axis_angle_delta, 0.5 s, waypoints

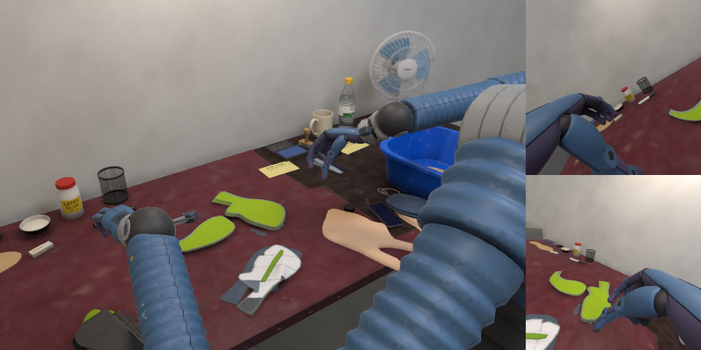R 616 49 944, 12 52 -85, 97 11 20, 20, tips 17 17 144, 15 69 142, 6 34 81, -9 31 71. L 618 571 928, 44 -9 -89, -88 -23 -41, 92, tips 15 12 141, 23 -95 143, 6 -95 142, -10 -96 137. Camera -229 779 1550, 73 -48 -49, -56 -83 -2

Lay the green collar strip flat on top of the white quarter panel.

done
